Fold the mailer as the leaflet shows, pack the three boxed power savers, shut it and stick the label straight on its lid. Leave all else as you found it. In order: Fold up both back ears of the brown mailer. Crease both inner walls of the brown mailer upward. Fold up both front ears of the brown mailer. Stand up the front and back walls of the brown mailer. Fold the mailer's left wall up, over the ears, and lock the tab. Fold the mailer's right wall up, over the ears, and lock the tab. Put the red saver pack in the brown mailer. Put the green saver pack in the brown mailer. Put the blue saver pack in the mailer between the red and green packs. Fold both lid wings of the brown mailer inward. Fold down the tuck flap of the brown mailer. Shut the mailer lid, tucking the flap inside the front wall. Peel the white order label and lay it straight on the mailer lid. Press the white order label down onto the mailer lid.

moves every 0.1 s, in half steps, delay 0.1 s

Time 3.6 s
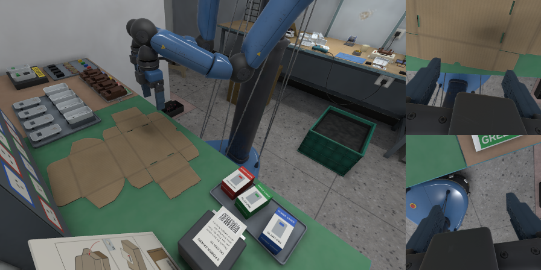C542 R430615482500600500437500578094e508571493 L461598400500600500437500578094e537563406

hold
hold
R485498452500500500460 L500500500500500500460
R470498401500500500460 L502502491500500500460
R462496382500500500460 L503512446500500500460
R462496382 L505524396
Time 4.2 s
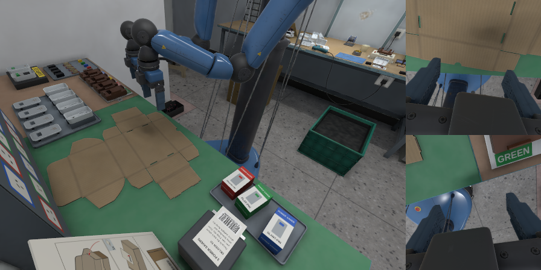C542 R425615465500600501437500578089e499571490 L462599395500600500437500578094e538563405

R463496380500500500460 L508528373
R465496381499500502460 L512528371500500500460
R465496384497500500460 L511528372499500502460
R463496383497500500460 L511528372497500500460
R463496383499500502469 L509528374497500500460
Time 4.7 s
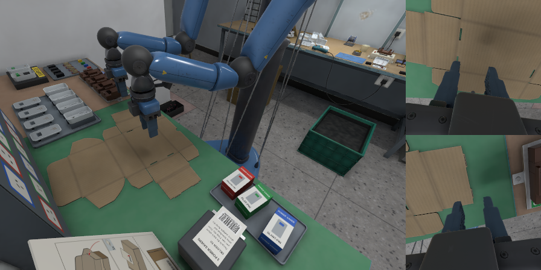C542 R415614433500600500437500578017e481565476 L464607360500600500437500578025e536561392

R464498386 L508530375
R466506390 L507536380500502500500
R468520402 L507544393
R479548437 L505564430
R490568474 L504578470
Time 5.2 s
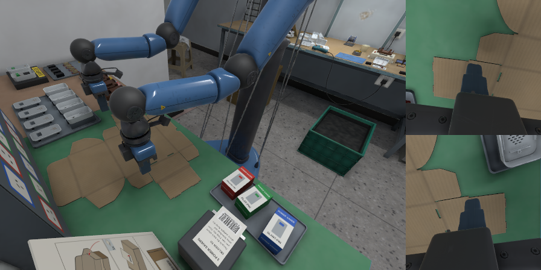C542 R407618407500600501437499578000e469556460 L466617332500600501438499578000e532554379

R498548496 L502552494
R499516502 L499514502
hold
R502498501
hold
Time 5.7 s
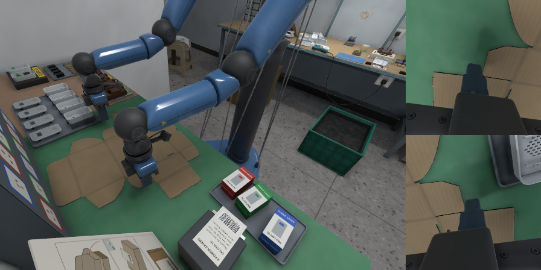C542 R406626406499600500437500578000e466553457 L467626330500600500438500578000e530552376

hold
R500522500 L499522502
R499542502 L497542503
R500540500 L497540503
R500532500 L497530500
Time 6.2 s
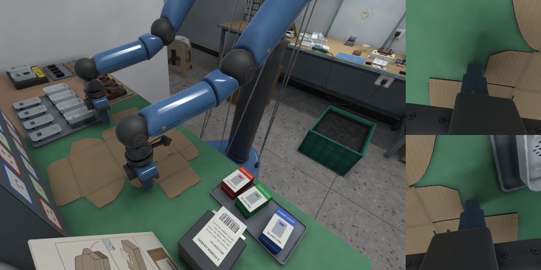C542 R406632406500600500437500578000e465552456 L466632331500600500438500578000e529551375

R500524500 L500524500
R500516500 L502516501
L500510500
hold
hold
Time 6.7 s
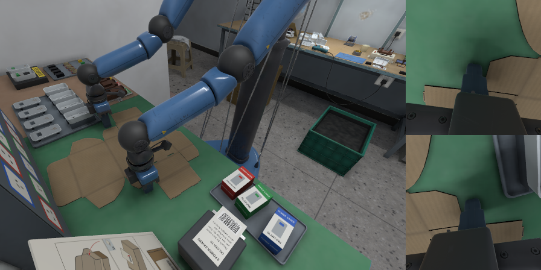C542 R406635406499600500437500578000e463549455 L466635331500600500438500578000e526548374

R505506494 L498506506
R510502488 L494502511
R513502484 L489502514
R512500489498502499500 L490500512
R508494493 L492494509
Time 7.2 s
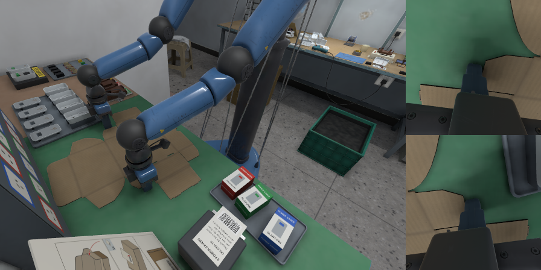C542 R408635403500600500438500578000e464550454 L465635333500600500438500578000e526549375

R503484497 L498484506
R504476495 L498476506
R508472493 L495472509
R512468489 L491468511
R515464481 L486464517
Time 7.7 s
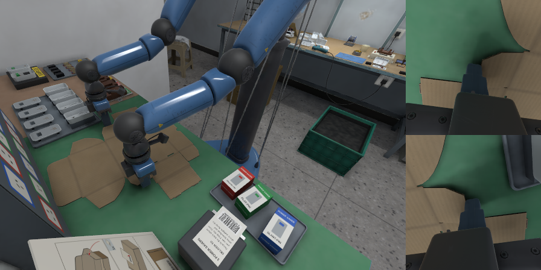C542 R409629403499600500438499578000e466552455 L464629334501600500438501578000e528551377

R521464474 L479464526
R528470466 L472470534
R534484458 L466482542
R539496452 L461496548
R536502449495500496500 L458502549505500504500
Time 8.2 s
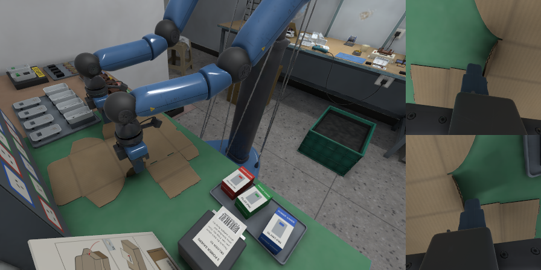C542 R416622393500600500438500578000e470552452 L456623343500600500438500578000e525551381

R536510452491500492500 L461510548509500508500
R534520458486500489500 L468520543514500511500
R529530464484500487500 L474532535517500514500
R521536474484500487500 L480536525516500513500
R514536483488500490500 L487536516512500510500
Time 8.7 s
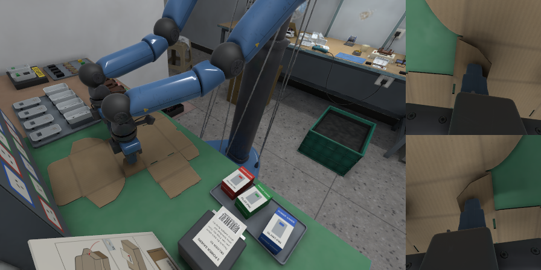C542 R424628383508599490438513578000e470549448 L448628353492599511438487578000e522548382

R506530492491500495500 L494530508
R504520498 L499520504
R503510500 L500508503
R500502503503500500500 L500500500
R495480509507500503500 L505478494495500496500
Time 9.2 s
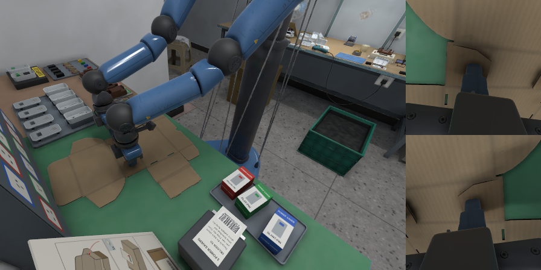C542 R425633382511598485439519577000e468547447 L447633355488598514439482577000e519546380

R489454517512500510500 L513454484489500491500
R477444528517500514500 L524444473483500486500
R471448539519500515500 L532448464481500485500
R469460542514500511500 L534460461486500489500
R468472546508500506500 L537472458492500494500
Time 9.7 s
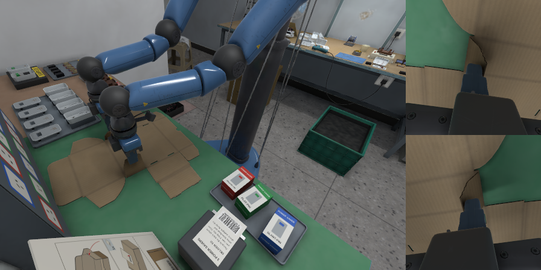C542 R420622389501600498438503578000e471551449 L452622348498600502438497578000e523550383

R466486565 L556486450
R467498589 L578498448
R474506602 L595506453
R484510605 L600510462
R494516606 L601516471
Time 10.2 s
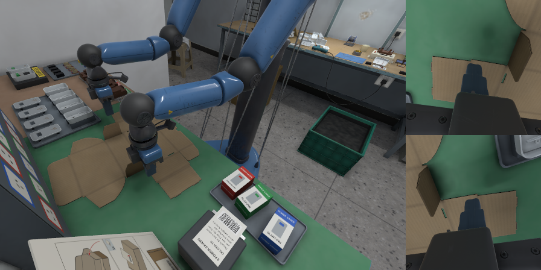C542 R412620410500600499438500578000e472557461 L472620335499600500438499578000e535557381

R497520606 L603520475
R498522604 L603522475
R500520595 L594522479
R501512560 L557514487
R499504520 L519504495
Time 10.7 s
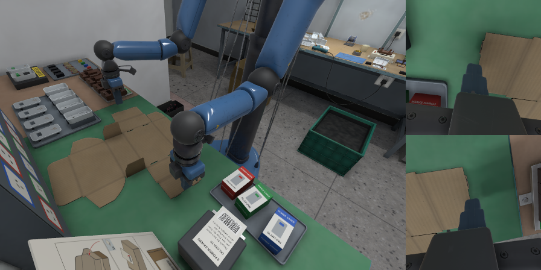C542 R411625438500600499438501578000e481566478 L499625328499600500438499578000e554566386

R500502500
hold
hold
hold
hold
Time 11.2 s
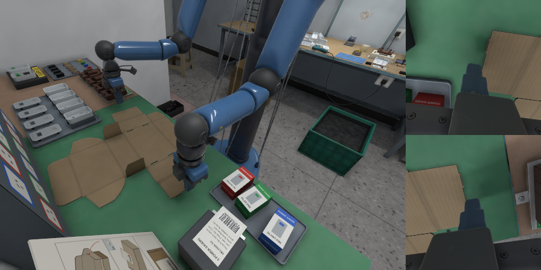C542 R411625438500600500438500578000e481566478 L499625328500600500438500578000e554566386

L499498502
hold
hold
hold
R500522503 L500522503
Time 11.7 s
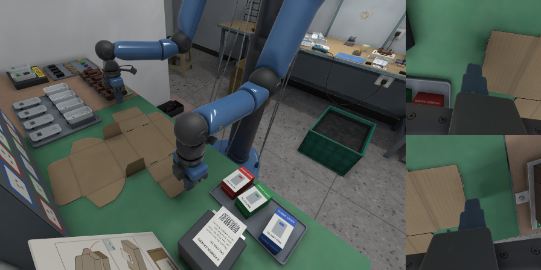C542 R411625438500600500438500578000e481566478 L499625328500600500438500578000e554566386

R501544506 L503544505
R502544504 L502544504
R502532501 L499532502
R500520500 L499520502
R501510498 L500510503
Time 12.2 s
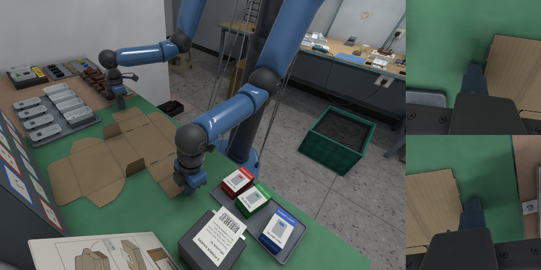C542 R411635439500600500438500578000e481566478 L499634329500600500438500578000e554566386

R504504495 L498504506
R509502492 L494500508
R510502488 L492500509
R509500489 L492498509
R506494492 L495492506
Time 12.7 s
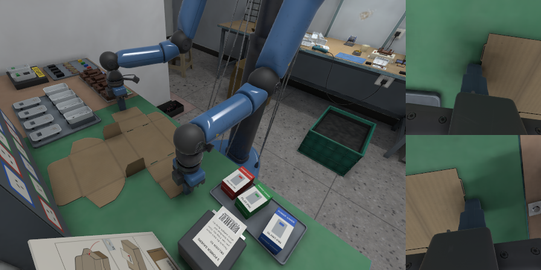C542 R413635437499600500438499578000e481566478 L498635331500600500438500578000e554566387

R505486494 L496486505
R505478494 L495480506
R508474493 L494476511
R510470490 L490470512
R513466484 L487466516
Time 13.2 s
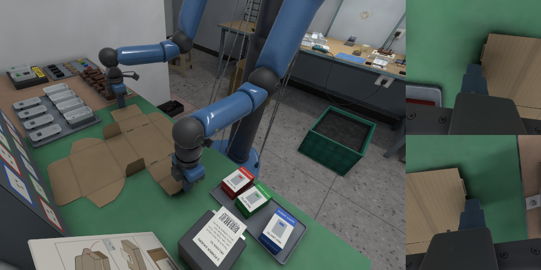C542 R413630437499600501438499578000e482566478 L497630331500600499438501578000e554566388

R518466478 L484466520
R521468474 L480468525
R524474470 L476474530
R526482467 L474482533
R526492467 L474492533
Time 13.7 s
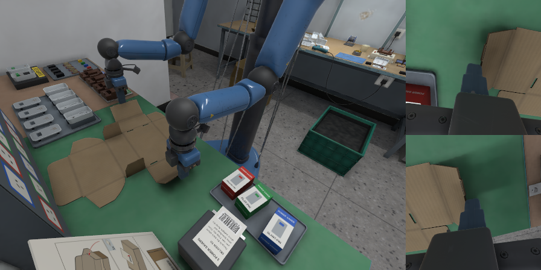C542 R418620431499600500438499578000e484566476 L493620337500600499438501578000e553566390

R519496474 L479496526
R498492499 L500492500
R480490525 L520490475
R474486541 L533486465
R484482541 L539482475499500502500
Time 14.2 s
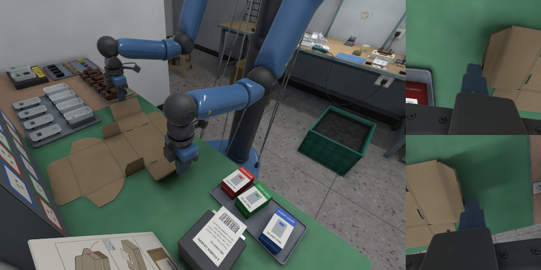C542 R417618433500600500438500578000e483566477 L494618336500600500438500578000e553566389

R524486527494500508500 L533486519494500508500
R568494511489500514500 L525494564489500514500
R590496506488500518500 L523496586486500517500
R593494503486500520500 L524496589485500519500
R590496500485500519500 L522496587486500517500
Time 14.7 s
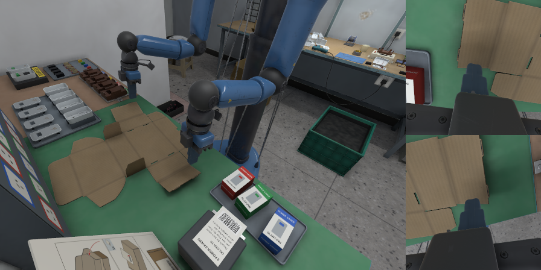C542 R433616436487599490438499578000e504571490 L502616351487599490438500578000e571571406

R580500500486500514500 L518498579487500516500
R548500501491500508500 L511500547492500509500
R516500500
hold
hold
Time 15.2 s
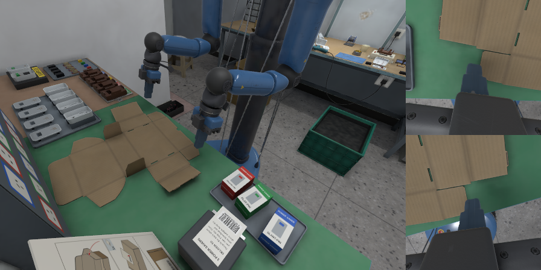C542 R445616437480596483438500578000e515571500 L504616362480597484438500578000e583571414

L500500500
hold
R503522503 L503522503
R503560503 L500562503
R503580503 L499580502
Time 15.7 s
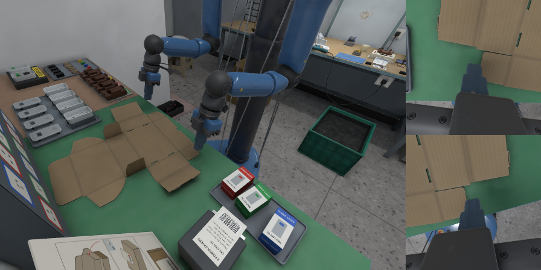C542 R445622437480597484438500578000e515571500 L504622362480597484438500578000e583571414

R502574501 L500572500
R500552500 L500552500
R501528498 L502528501
R504512498 L499510504
R507504495 L494504508
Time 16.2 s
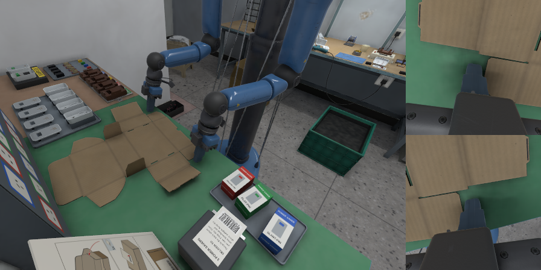C542 R445634436480597484438500578000e515571500 L504634362480597484438500578000e583571414

R509500492 L492500509
R509502489 L492500509
R508496491 L492496507
R505490494500500500500 L495488503
R502480494 L496480505
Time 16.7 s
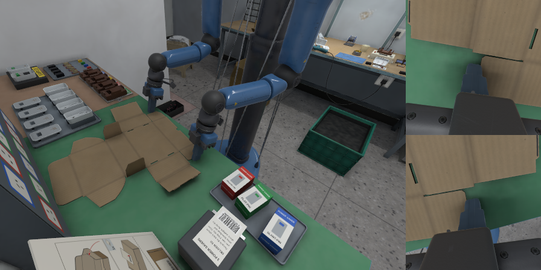C542 R447634435479597485438499578000e515571501 L503633364481597484438501578000e583571414

R505474494 L495476506
R508470491 L492470509
R511466486 L489464514
R516464477 L484464520
R521466471 L477466528
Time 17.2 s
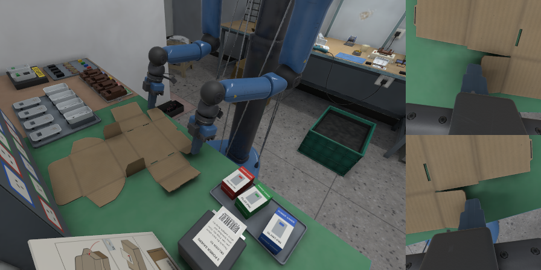C542 R448626433479597485438499578000e515571501 L501626366481597483438501578000e583571413

R529474461 L470474537
R536486452 L464488545
R537498448495500496500 L462498547503500503500
R537506451492500494500 L462506547508500506500
R535516456489500491500 L464516545512500510500
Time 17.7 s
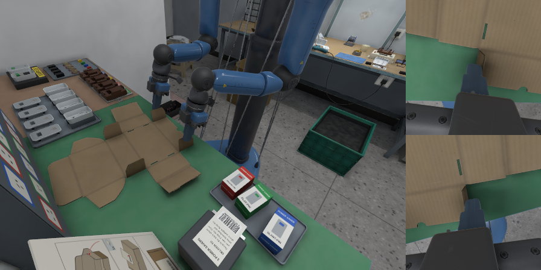C542 R458622420481597482438502578000e511571499 L491622378479597486438498578000e580571411

R530526463484500487500 L469528539516500513500
R524534470483500486500 L476534530516500513500
R516538480486500489500 L484536520514500511500
R510534488491500492500 L491534514511500509500
R505526494 L498526506
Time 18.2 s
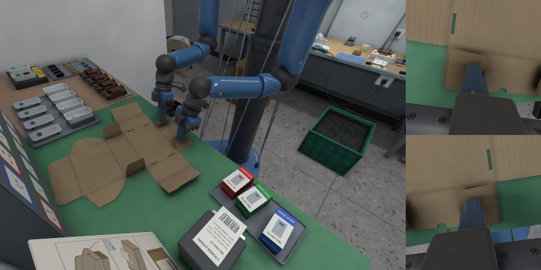C542 R464631413491595470439518577000e511571499 L485631386469595498439482577000e580571411

R501514498 L500516503
R500506500
R496490505503500503500 L503490497497500497500
R491464511508500506500 L509464489491500492500
R482446522514500511500 L518446478486500489500
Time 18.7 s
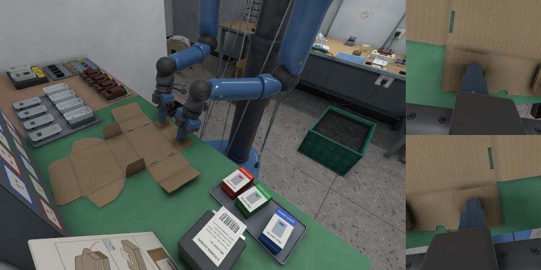C542 R463629414489595472439515578000e511571499 L486629385471595495438485577000e580571411

R474446533519500515500 L526446467481500485500
R469456539517500514500 L531456461483500486500
R467466540511500509500 L533466460489500491500
R478472531505500504532 L501472452495500496532
R489472514 L447472439500500497500
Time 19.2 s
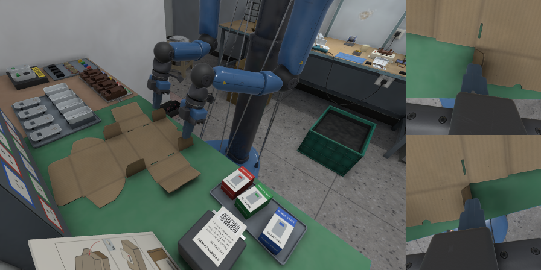C542 R456618423480597483438501579000e511571499 L493618376479597485438499578000e580571411

R500480503498500506500 L406478429502500494500
R507494498490500515500 L393492426503500493500
R514502499482500522500 L391502428505500494500
R517500501481500523500 L394504430505500494500
R517498501481500523500 L402502434505500494500
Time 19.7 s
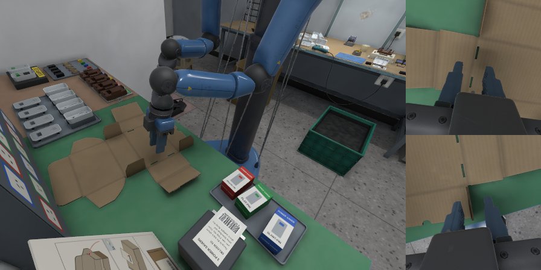C542 R458615424468592475438500579032e515570506 L467616356485598488438500578032e552567399

R516498500484500520500 L411502441505500494500
R513500500486500517500 L419504447504500495500
R507500501491500511500 L448502466
hold
hold
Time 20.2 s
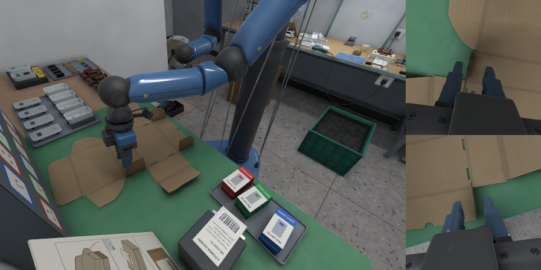C542 R461615424455582465438500579032e518567518 L448616343490599491438500578032e525552384

hold
hold
L499502502
R500512497 L498510499
R504536495 L501528496
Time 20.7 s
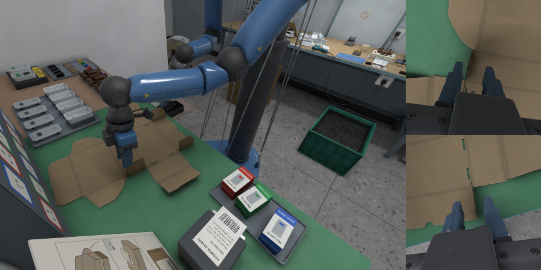C542 R461616424455582465438500579032e518567518 L448617343489599491438500578032e525552384

R505546497 L503538497
R504538498499500502500 L501534498500502500500
R501524498 L501522498
L502510501500500500500
R500502500
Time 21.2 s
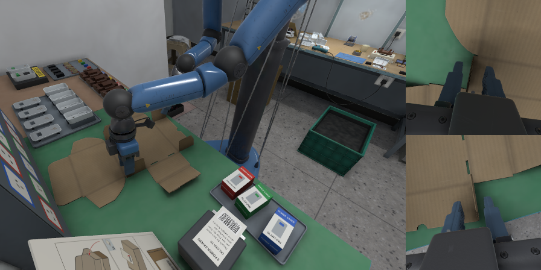C542 R462625423454582465438500579032e518567518 L448625343489599491438500579032e524551383

L500498500
R500500500500500500468 L500498500500500500468
hold
hold
hold
hold
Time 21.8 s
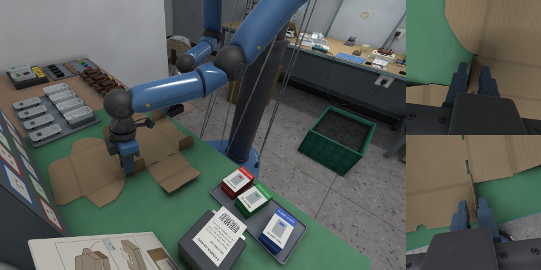C542 R461625423454582465438500579003e518567518 L448625343489599491438500579006e524551383

L500500500
hold
hold
R497494497509500489508 L503494503491500511508
R492488494516500477500 L508486506482500522500
R488486490522500469500 L512484510478500531500
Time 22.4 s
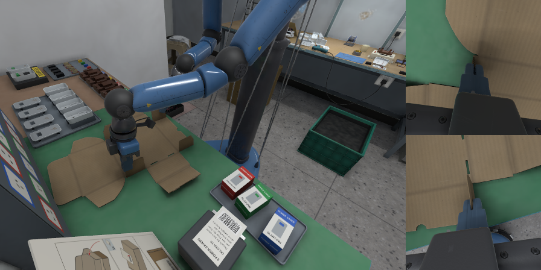C542 R461624423459586469438500579002e517569512 L449624343484598487438501579002e531556387

R484486487526500467500 L518482512475500534500
R481488485525500469500 L521484515475500534500
R478490482521502471500 L521484519478502531500
R477492481519502474500 L524488522483502525500
R475494477515502479500 L525492523488502518500
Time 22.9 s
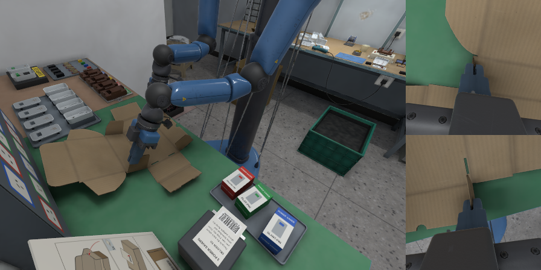C542 R457621420485598489438499578002e508571494 L453619346459585466438501578002e550567398

R472496475510502485500 L524498527491504514500
R470500473507502488500 L526502529495504509508
R471504472503504493500 L527506527497502507500
R468508469500504497508 L526510529499504504500
R468514469497504500500 L526514529500504503500
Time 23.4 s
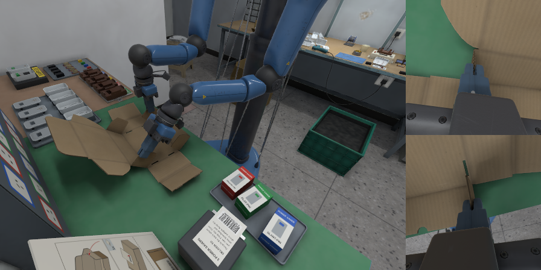C542 R451619416504600504437499578004e495568476 L461618352447573456437500578004e567571406

R468520469497504503500 L524518527500504500500
R471526472496504505508 L523522529503506497508
R475530474 L523524529
R479526481 L523528526505504494508
R484524485 L517530524
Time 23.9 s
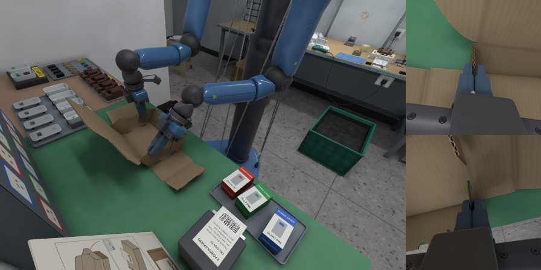C542 R444622410506600506437499578005e489566469 L467619356444569454437500578006e575571409

R489522488
R493518492496502505525 L504522508
R497514495
R500508500
R499506502
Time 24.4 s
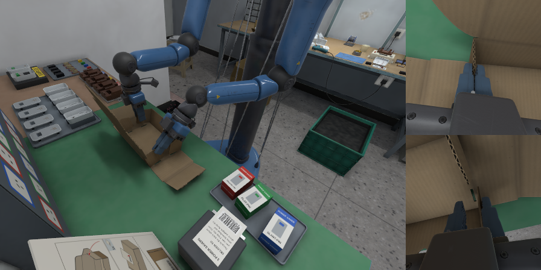C542 R443624408505600504438500578030e489566469 L469621358444570455437500578006e577571410

R497498500499500502540
R494464498499492502540
R491428495499480504540
R497442500499460507527
R508476509498442509500
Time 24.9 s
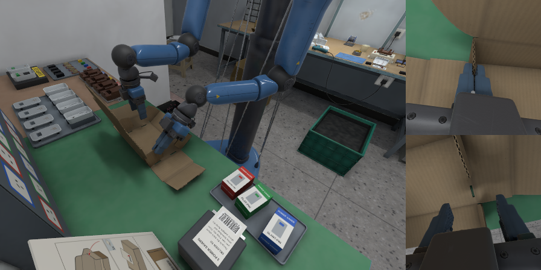C542 R442615408502600503432499574070e489566469 L469621358445570455437500578006e577571410

R515496517498428512500
R516500518500422513500
R517502517500420513500
R517502517500420513500
R517502517499420514500
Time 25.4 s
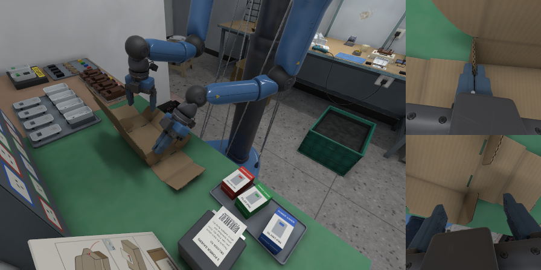C542 R446612412490600500402490516086e496569477 L469621358444570455437500578006e576571410

R519504515498420512500
R519504515498420512500
R519502515498424512500
R511502509499454507500
R502502501500484503500
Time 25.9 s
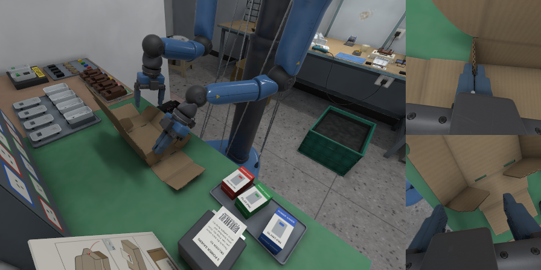C542 R452612417482598486422478442086e506571490 L469621358444570455437500578006e576571410

R498500499
hold
R497502500
R491502498500496500500 L503518505504498495500
R488500496500490500500 L508518506502492494500
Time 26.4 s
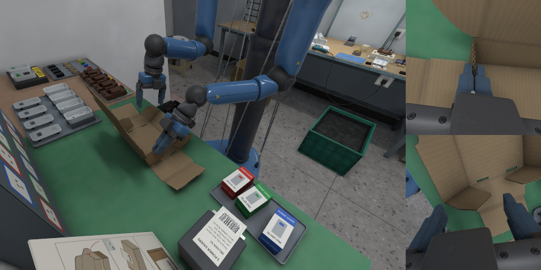C542 R452612417482597486424477439086e506571490 L469621358445570455437500578006e577571410

R485500496500488500500 L511518509502490491508
R485500496500488500500 L511514509503490493500
L508510506501494496508
L503506503500498497508
hold
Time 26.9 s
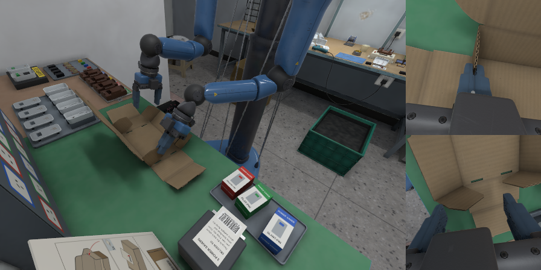C542 R449612416484597484429477433086e505571489 L471623360450572451431502572004e577571410

R500500500 L500502500501502498508
hold
hold
L500502500498500499508
hold
